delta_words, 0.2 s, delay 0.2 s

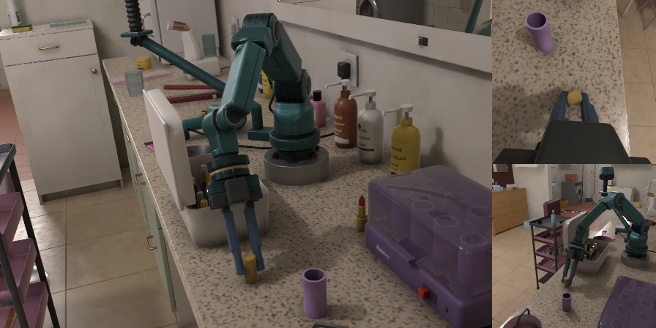R -34 456 698, 14 85 -51, -96 0 -26, 20. Camera 484, -3 38 93, 100 9 0

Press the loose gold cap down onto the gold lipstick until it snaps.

R right 40 up 64 away 24 ccw 10 close 20
